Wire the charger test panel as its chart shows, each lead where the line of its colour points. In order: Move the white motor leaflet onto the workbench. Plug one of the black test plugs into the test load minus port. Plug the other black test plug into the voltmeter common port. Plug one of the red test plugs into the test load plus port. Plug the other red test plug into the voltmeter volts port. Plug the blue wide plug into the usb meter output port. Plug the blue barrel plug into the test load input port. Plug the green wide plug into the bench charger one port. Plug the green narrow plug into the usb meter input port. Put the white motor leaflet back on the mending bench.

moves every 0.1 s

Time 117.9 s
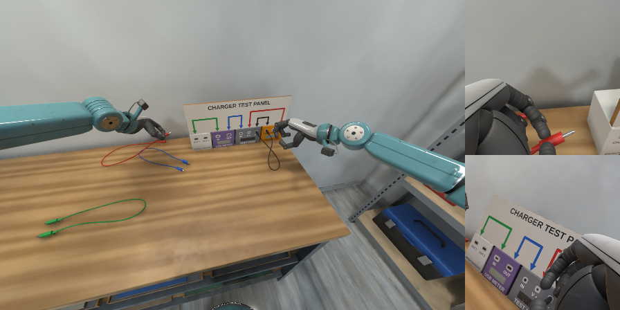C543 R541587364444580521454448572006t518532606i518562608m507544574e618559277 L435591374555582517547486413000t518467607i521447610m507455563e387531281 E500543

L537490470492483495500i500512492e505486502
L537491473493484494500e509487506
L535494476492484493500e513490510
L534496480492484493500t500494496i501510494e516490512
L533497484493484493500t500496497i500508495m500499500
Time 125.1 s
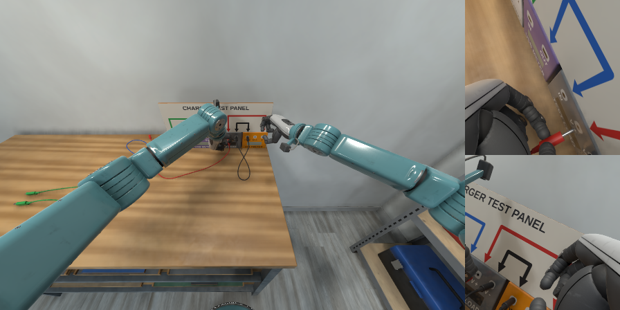C543 R529587373454580540481448583006t518532606i518562608m506544574e609564284 L497605381563560549570428497001t518467607i521447610m507455564e441567300 E500543

hold
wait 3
L500501502
L500502503
L500502503
L500501504
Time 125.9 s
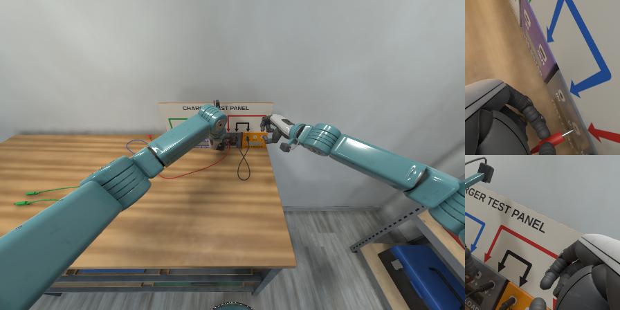C543 R529587373454580540481448583006t518532606i518562608m506544574e609564284 L497606382563560549570429497001t518467607i521447610m507455564e442567300 E500543

L500500504
L501499504t501496497
hold
hold
hold
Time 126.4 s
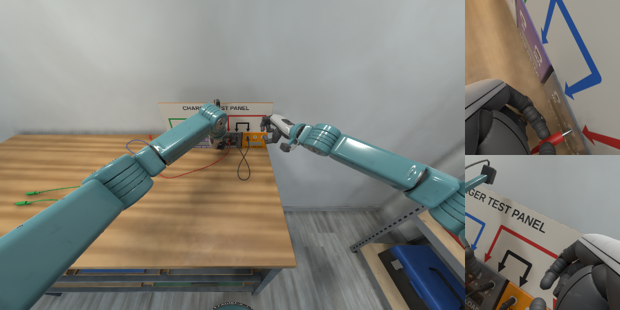C543 R529587373454580540481448583006t518532606i518562608m506544574e609564284 L497606383563560549570429497001t518467607i520447610m507455564e444566300 E500543

L498497502t501494496i500509494
L497494503t501493496i500510494m500500499
L497495503t501492495i501511493
L499498504t501491495
Li500512492
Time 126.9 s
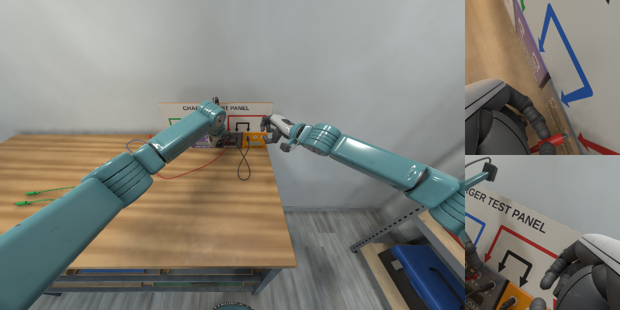C543 R529587373454580540481448583006t518532606i518562608m506544574e609564284 L496604384563560549570429498001t518467607i520447610m507455563e444565301 E500543

hold
hold
Lt502494496i502510494
Lt501496497i501506496
Lt500499499i500502499
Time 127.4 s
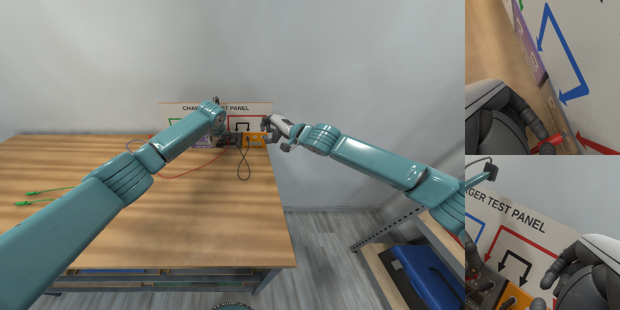C543 R529587373454580540481448583006t518532606i518562608m506544574e609564284 L497604385563560549570429497001t518467607i519447610m507455563e444564301 E500543

Lt500501500i500499500
Lt500502500i500499500
Lt500503500i500498500
Lt500503500i500497500
Lt499505500i499493500m500501502
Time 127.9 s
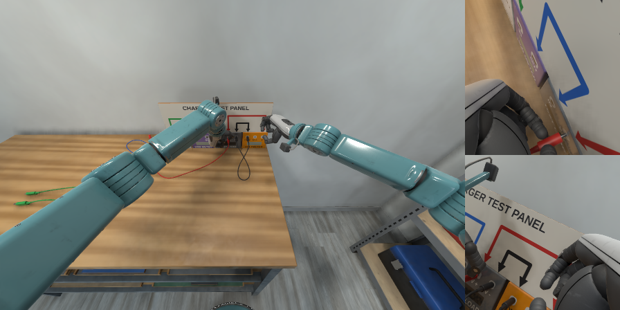C543 R529587373454580540481448583006t518532606i518562608m506544574e609564284 L497604385563560549570429497006t518470607i519443610m507455563e444564301 E500543

Lt500502500i499492499m500501505
Lt500499499i499495498m500502507
Lt500496499m500501507
L503501499i500500499m499500506
L505501498
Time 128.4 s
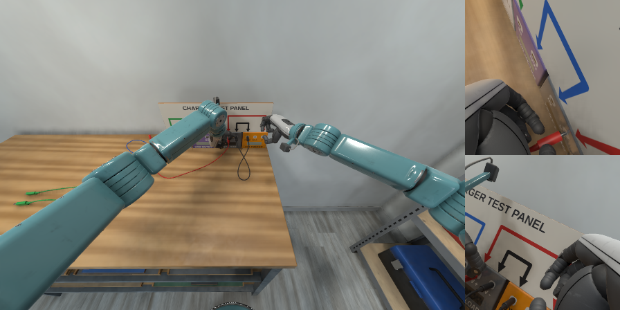C543 R529587373454580540481448583006t518532606i518562608m506544574e609564284 L497604384563560549570428497007t517469606i518437608m506457572e444564301 E500543

hold
Lm500500501
L500501500m500500501
hold
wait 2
Lt500496500i500505500
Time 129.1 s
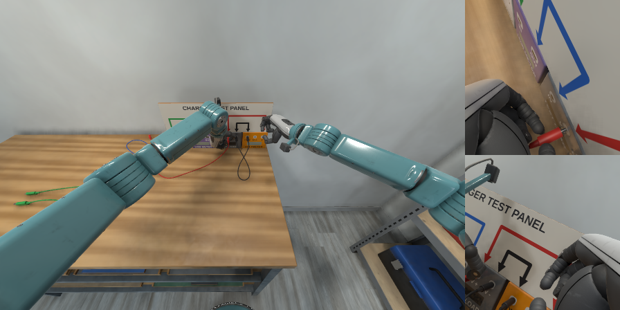C543 R529587373454580540481448583006t518532606i518562608m506544574e609564284 L498605384563560549570429497006t517468606i518437608m506457574e445565301 E500543

hold
Lt500496500i500505500
Li501505500
Lt501498498i501505497
Lt502487491i503514490m500500498
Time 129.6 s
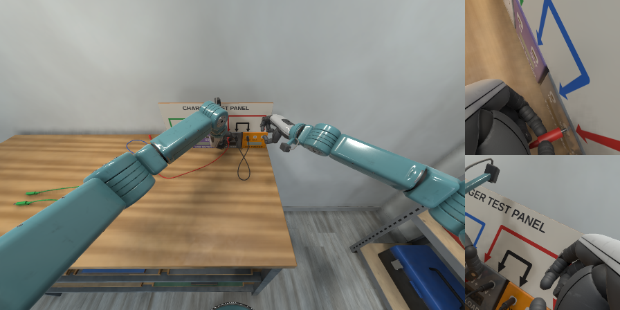C543 R529587373454580540481448583006t518532606i518562608m506544574e609564284 L498605384563560549570429497000t517465607i518442609m506457574e445565301 E500543

Lt503478484i505521483m500500497
Lt503476483i505523482m500500497
Lt504476483i506525481m500500497
Li506524482m500500497
Lt503480486i505521485m500500497
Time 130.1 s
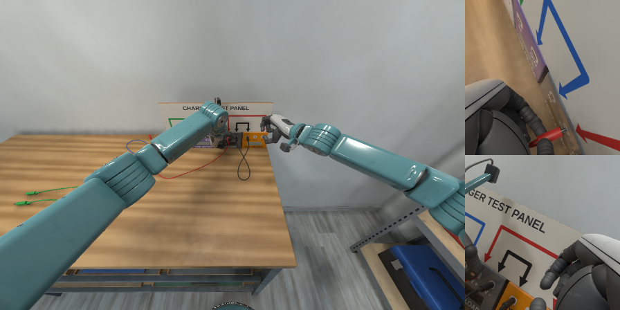C543 R529587373454580540481448583006t518532606i518562608m506544574e609564284 L498605384563560549570429497000t518463605i519444608m506457570e445565301 E500543

Lt502483489i504518487m500500497
Lt501487492i503515490m500500497
L500499500499499500500t501489493i503513492m500500497
L500499501498498500500m500500497
L501498501
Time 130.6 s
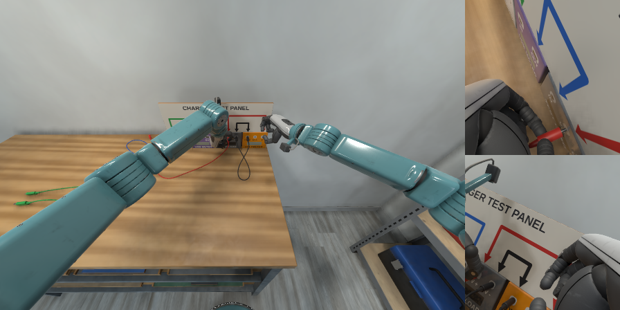C543 R529587373454580540481448583006t518532606i518562608m506544574e609564284 L498605384563561549570428499000t518463605i519444608m506457564e446564301 E500543

Lt502488493m500499498
Lt502486492i503515490
Lt502483490i504517488m500499499
Lt503481488i505520486m500499500
L500499502t503477484i505523482
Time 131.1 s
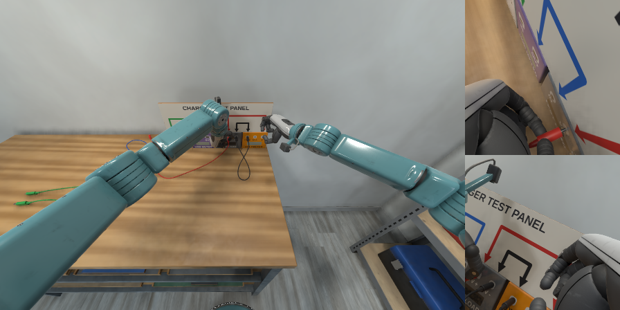C543 R529587373454580540481448583006t518532606i518562608m506544574e609564284 L498604384562561549570428500000t518463605i519444608m506455563e446564301 E500543

L500499503t504475482i506525480
L500499504500499500500i506525479
L500498505
L500498505
L500498506
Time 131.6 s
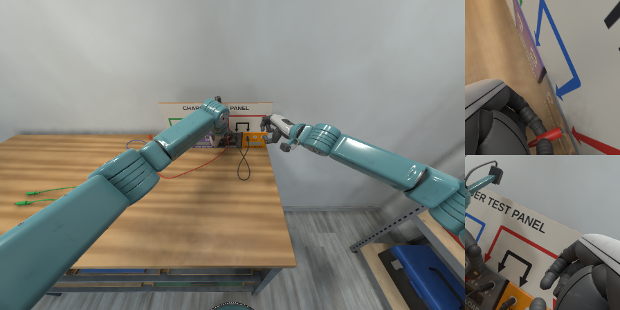C543 R529587373454580540481448583006t518532606i518562608m506544574e609564284 L498604385562561549570429501000t517463605i518444608m506455563e448562301 E500543

L500498507
L500498507
hold
hold
hold
L500499503
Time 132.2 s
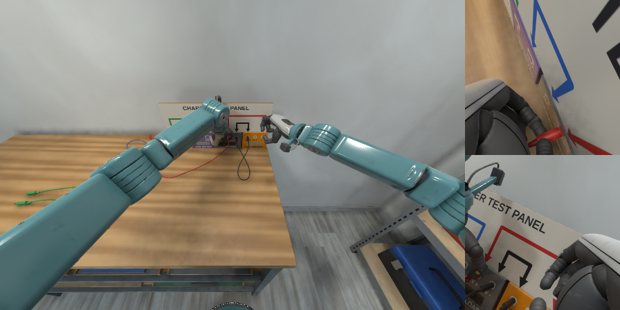C543 R529587373454580540481448583006t518532606i518562608m506544574e609565284 L498604386562561549570429501000t517462605i518443608m506455563e449562302 E500543

L500499501
L500500499
L500500498
hold
hold
